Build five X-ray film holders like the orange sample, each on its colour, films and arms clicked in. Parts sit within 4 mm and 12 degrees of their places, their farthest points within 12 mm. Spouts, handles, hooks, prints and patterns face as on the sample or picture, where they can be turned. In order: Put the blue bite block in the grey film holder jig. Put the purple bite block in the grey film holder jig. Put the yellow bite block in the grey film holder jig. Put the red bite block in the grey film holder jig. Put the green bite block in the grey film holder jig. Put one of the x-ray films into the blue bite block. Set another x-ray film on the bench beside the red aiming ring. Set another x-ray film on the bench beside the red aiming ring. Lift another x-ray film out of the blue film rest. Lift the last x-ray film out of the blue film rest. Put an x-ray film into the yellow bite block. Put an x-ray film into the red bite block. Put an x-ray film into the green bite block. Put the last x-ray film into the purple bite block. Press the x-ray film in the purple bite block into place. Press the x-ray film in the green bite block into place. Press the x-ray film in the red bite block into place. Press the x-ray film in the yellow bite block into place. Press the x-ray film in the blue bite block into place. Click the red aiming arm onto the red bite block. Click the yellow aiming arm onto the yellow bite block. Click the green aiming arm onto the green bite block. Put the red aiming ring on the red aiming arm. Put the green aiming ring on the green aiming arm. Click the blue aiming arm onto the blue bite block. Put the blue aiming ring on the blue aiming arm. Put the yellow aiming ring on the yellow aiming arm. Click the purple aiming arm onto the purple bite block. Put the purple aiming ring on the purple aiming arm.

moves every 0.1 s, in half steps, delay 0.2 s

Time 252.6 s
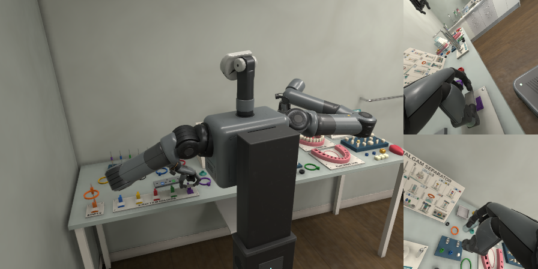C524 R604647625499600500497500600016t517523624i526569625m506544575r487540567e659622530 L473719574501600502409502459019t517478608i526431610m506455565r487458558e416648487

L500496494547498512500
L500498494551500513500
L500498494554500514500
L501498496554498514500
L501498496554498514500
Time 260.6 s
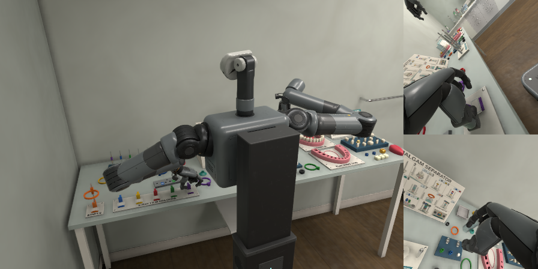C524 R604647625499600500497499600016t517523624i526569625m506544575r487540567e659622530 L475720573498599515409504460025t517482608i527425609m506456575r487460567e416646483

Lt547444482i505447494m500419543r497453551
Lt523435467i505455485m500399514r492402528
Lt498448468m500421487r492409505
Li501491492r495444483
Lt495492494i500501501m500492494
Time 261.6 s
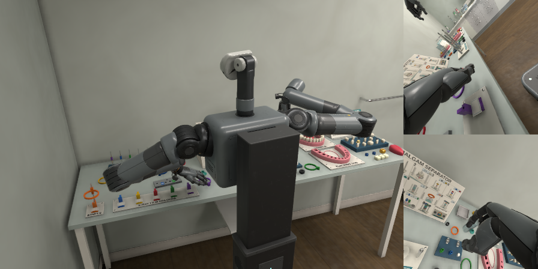C524 R604647625499600500497499600016t517523624i526569625m506544575r487540567e659622530 L475720573498599515409504460011t561407581i530383618m506377621r480374612e416647483

Lt480523494i499513497
Li500503499m500502493
Lt491504493m500500495r500501494
L494502508494500500500t491506496i501492503m500500496r500500495
L485504521483500498500t491505494i501490503
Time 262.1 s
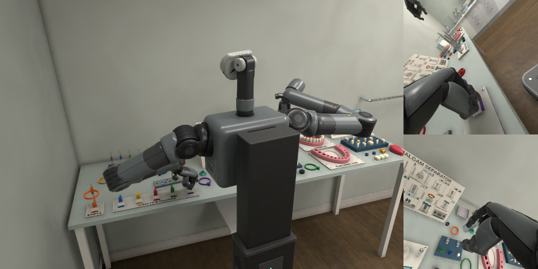C524 R604647625499600500497499600016t517523624i526569625m506544575r487540567e659622530 L475720573498599515409504460000t535451587i523460621m506456579r487460572e416646483

L480508526479502498500t492505495i501489504
L485514521481502499500t492505495i501487505
L493518512t493505496i501485506
L499520504496500501500t493505495
L499520498t493505496i501484506
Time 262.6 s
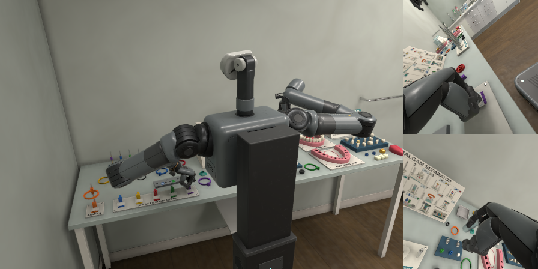C524 R604647625499600500497500600016t517523624i526569625m506544575r487540567e659622530 L471722577499600502408500460000t534455586i523464619m506456575r487460567e416648492

L499518498t494505496
L498518501t494505496i501483507
L498522499t494505496i502480508
L496526499t495505496i502478508
L493526498i502475509
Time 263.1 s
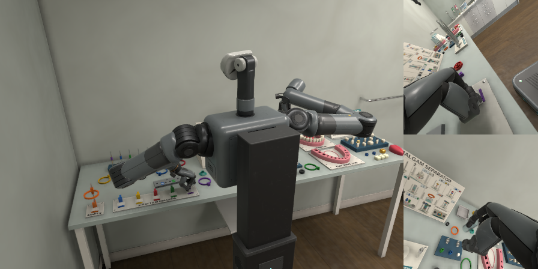C524 R604647625499600501497499600016t517523624i526569625m506544575r487540567e659622530 L471726578499600500408499460000t535457585i522466618m506456575r487460567e417650493

Li502472511
L491524496t495505495i502471511
L493518496i503469511
L493510496t495504496i503467511
L495500497t496503498i503468510
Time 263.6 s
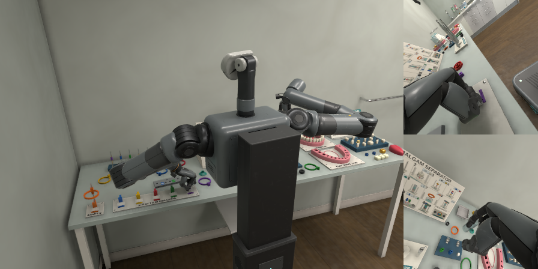C524 R604647625499600501497499600016t517523624i526569625m506544575r487540567e659622529 L472726578499600500408499460000t535457585i522468617m506456575r487460567e418650494

L499490498t498503498
L504484499t498502498i502476506
L506480500t498500498i501489502
R504500499 L504480501t498500498i499507498
L500488500t497499498i499515497
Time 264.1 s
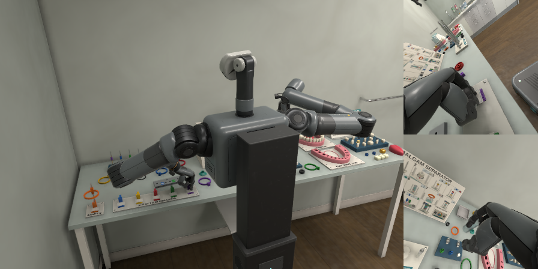C524 R604647625499600500497500600016t517523624i526569625m506544575r487540567e659622530 L470723578499600499408498460000t529459582i525437628m506456575r487460567e417648493

R498498499 L496494499i499515496
L498498499t498498499i499510497
Lt498498499i500504499
Li500504499
L500500500i500502499
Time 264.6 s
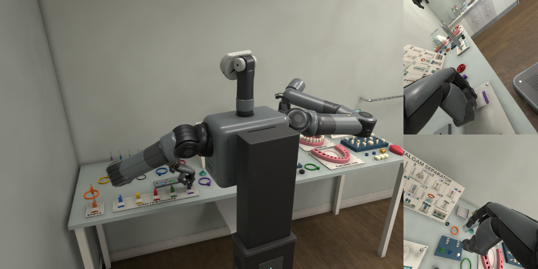C524 R604647625499600501497499600016t517523624i526569625m506544575r487540567e659622530 L471720578499600500408499460000t526458581i524450624m506456575r487460567e416647493

Li500501500
Lt500499499
hold
hold
L478492494500510500500
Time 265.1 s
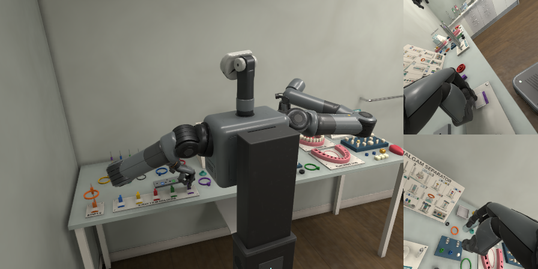C524 R604647625499600500497499600016t517523624i526569625m506544575r487540567e659622530 L471720578499600500408499460000t524457581i523453624m506456575r487460567e416647492

L451486487500522500500
L422492480500536500500
L408504475499544498500
L426516481499536498500
L454526490500524500500
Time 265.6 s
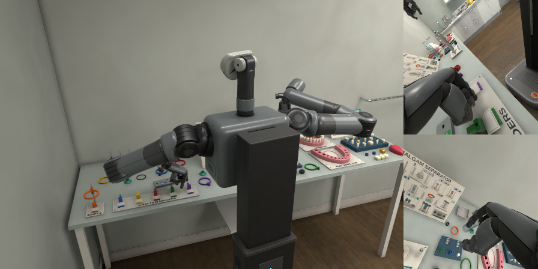C524 R604647625499600501497499600016t517523624i526569625m506544575r487540567e659622530 L458719574499600500402499479000t524457581i524452624m506456575r487460567e414643492

L480528495
L493524498
L499522498
L499522498500500500500
L498528499i500499500
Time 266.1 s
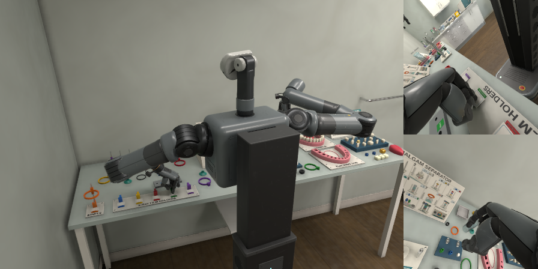C524 R604647625499600500497499600016t517523624i526569625m506544575r487540567e659622530 L450724572499600500400499493000t524457581i523453624m506456575r487460567e414644493

L496534499
L494536500i500498501
L492536500
Lt500498499
L487534499i500495502
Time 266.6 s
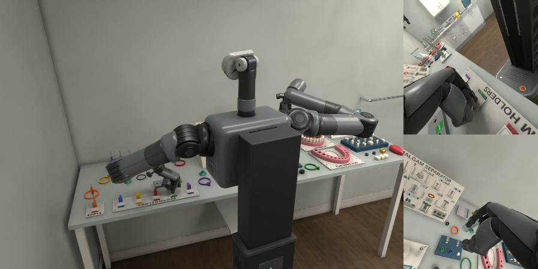C524 R605647624498600501497499600016t517523624i526569625m506544575r487540567e659622530 L451725572500600500400500494000t524458581i523457622m506456575r487460567e415645494

L487526499i501493503
L487516499
L489504499i501492503
R495500504 L493490498i501493502
L498482499
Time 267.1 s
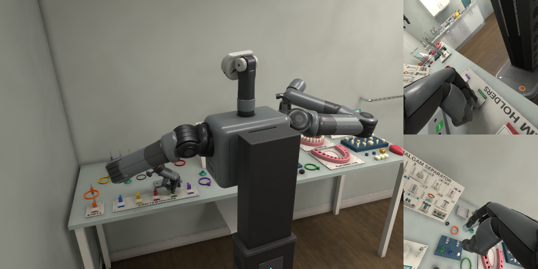C524 R604647625499600501497499600016t517523624i526569625m506544575r487540567e659622529 L450724572499600500400499493000t524457581i523454623m506456575r487460567e415644494

L502478499i500499500
L502484499i500501500
L500490500
hold
Li500501500
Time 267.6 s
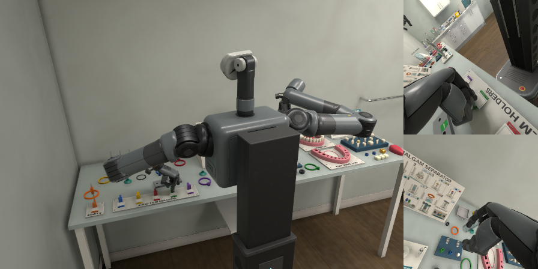C524 R604647625499600501497499600016t517523624i526569625m506544575r487540567e659622530 L450720572499600500400499493000t524457581i524452624m506456575r487460567e414642493

hold
hold
hold
L478492494500512500500
L451486487500524500500
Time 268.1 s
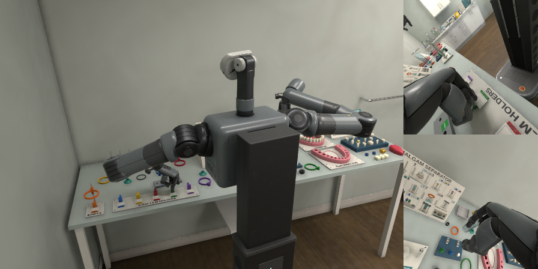C524 R604647625499600500497499600016t517523624i526569625m506544575r487540567e659622530 L450720572499600500400499493000t524457581i523453624m506456575r487460567e414642493

L424492479500536500500e492480510
L410504475500544500500
L426516479500536500500
L455526487499522502500
L482530495499510502500
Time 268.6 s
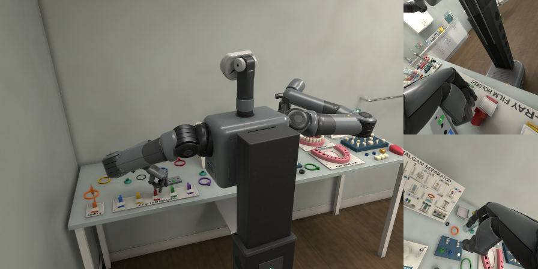C524 R604647625499600500497499600016t517523624i526569625m506544575r487540567e659622530 L432719567499600501402499521000t524457581i523453624m506456575r487460567e412639495

L496526499
L500522500
L500522500
L498528501
L496534501
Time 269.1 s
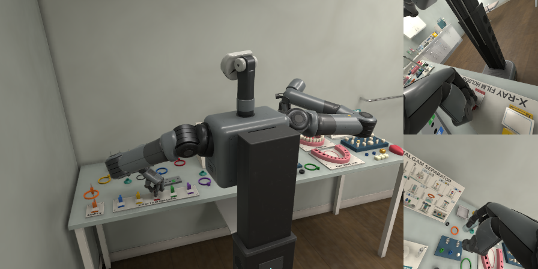C524 R604647625499600501497499600016t517523624i526569625m506544575r487540567e659622530 L429724566499600500404499528000t524457581i523454623m506456575r487460567e414642497

L494536502
L494538502
hold
L492534502t500498499
L492526502
L494516502
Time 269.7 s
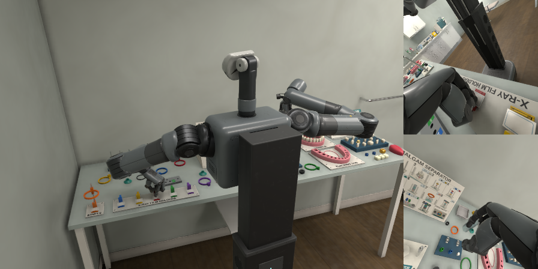C524 R605647624498600501497499600016t517523624i526569625m506544575r487540567e659622530 L429724566498600500404498528000t524458581i523456622m506456575r487460567e414642498

L494504500i500496502
L496490499i500495502
L498482501
L502478499i500499500
L502484499i500502499
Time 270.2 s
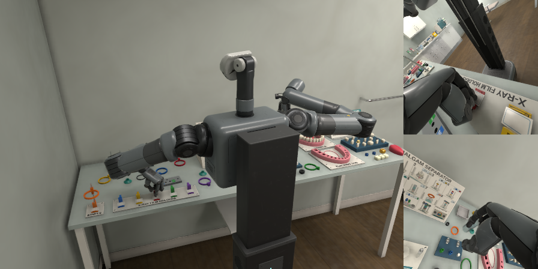C524 R604647625499600500497500600016t517523624i526569625m506544575r487540567e659622530 L428723566499600500404499528000t524456580i524451624m506456575r487460567e414641497

L502492499
L500496500i500502499
Li500501500
hold
hold
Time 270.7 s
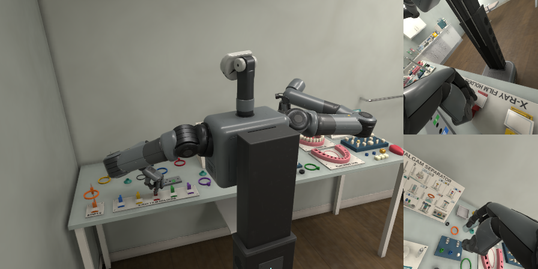C524 R604647625499600500497499600016t517523624i526569625m506544575r487540567e659622530 L429720566498600500404499528000t524456580i523453623m506456575r487460567e413640496

hold
L478492494500510500500
L451486487500524500500
L424492479500536500500
L412504472500544500500e500492523
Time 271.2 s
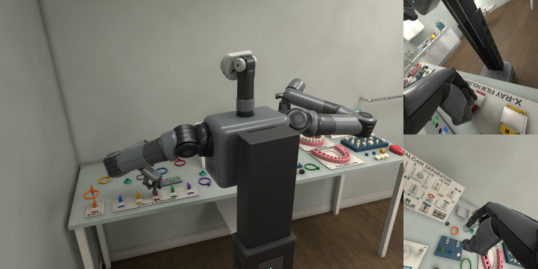C524 R604647625499600500497499600016t517523624i526569625m506544575r487540567e659622530 L425719565498600500406499533000t524456580i524452624m506456575r487460567e413639496

L430518478500536500500
L455526487498522501500
L480528495499510502500
L496524499
L499522498
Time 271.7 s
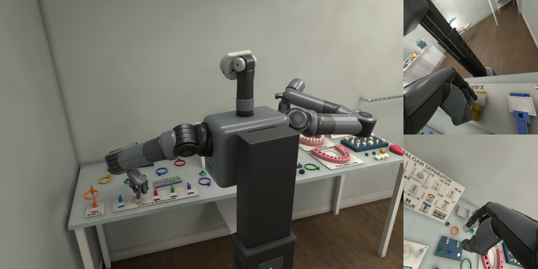C524 R604647625499600500497499600016t517523624i526569625m506544575r487540567e659622530 L408722560499600500419500559000t524456580i524452624m506456575r487460567e413639501

L499522498
L500528500
L498534501
L496536501
L494538502i500497501
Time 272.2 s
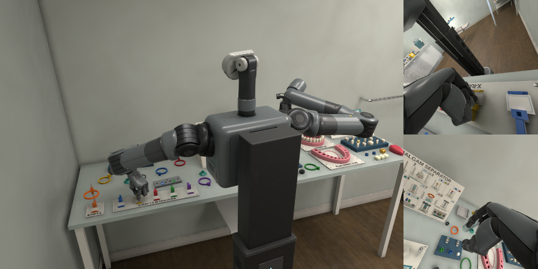C524 R605647624498600501497499600016t517523624i526569625m506544575r487540567e659622530 L408724559498600500419498559000t524456581i523455623m506456575r487460567e414641503

hold
L494536502
L496528501
L496518501i500496501
L496504501
L498490501i500496502
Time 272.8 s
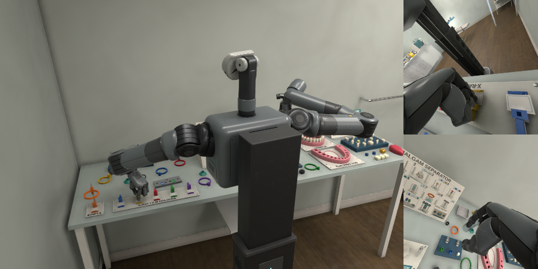C524 R605647625498600501497499600016t517523624i526569625m506544575r487540567e659622529 L408724559497600499419498559000t523457581i523455623m506456575r487460567e414641503

L500482500i500496502
L502478499i500499500
L501482498i500502499
L500490500
Li500499500
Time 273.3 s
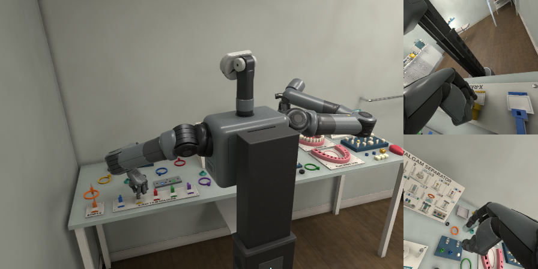C524 R604647625499600500497499600016t517523624i526569625m506544575r487540567e659622530 L408720560498600500420499559000t524456580i524452624m506456575r487460567e413639501

Li500499500
hold
hold
hold
L477492492500490500500
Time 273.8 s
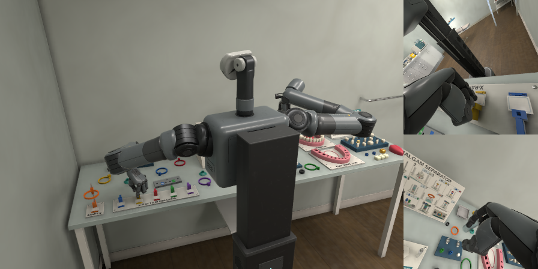C524 R604647625499600500497500600016t517523624i526569625m506544575r487540567e659622530 L408720560498600500419499559000t524457581i523453624m506456575r487460567e413639501

L450486485500478500500
L421492476500464500500
L406502474502456499500
L421516478501464498500
L451528487500478500500
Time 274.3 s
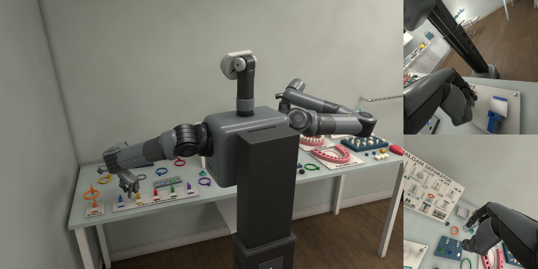C524 R604647625499600500497499600016t517523624i526569625m506544575r487540567e659622530 L395718556498600500409498542000t524457581i523453624m506456575r487460567e412637499

L479528498501490502500
L496524501e504506514
L502522499
L499522498
L500528500i500498501
